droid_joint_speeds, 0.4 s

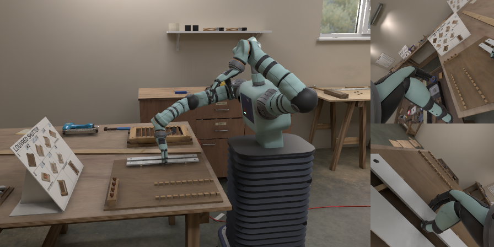R joints 88 18 -75 54 125 -62 -32, 561 91 826, 0 0 -100, -1 100 0, 30, tips 13 18 104, 20 61 105, 5 61 105. L joints 149 117 -88 127 146 -131 105, 342 375 1200, 0 0 -100, -94 -34 1, 81, tips 13 10 103, 18 -89 104, 3 -90 105. Torso joints 198. Base. Camera 630 1552 1441, -11 -95 -28, -99 12 0

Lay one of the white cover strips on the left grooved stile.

[0.07, 0.06, 0.02, 0.09, 0.02, -0.05, 0.10, 0.82, 0.000, 0.005, -0.003, -0.001, -0.009, -0.001, 0.000, -0.007, -0.003, 0.00, 0.00, 0.00, 0.00, 0.00, 0.00, 0.00, 0.00, 0.000, 0.000, 0.000, 0.000, 0.000, 0.000, 0.000, 0.000, 0.000, 0.000, 0.000, 0.000, 0.000]
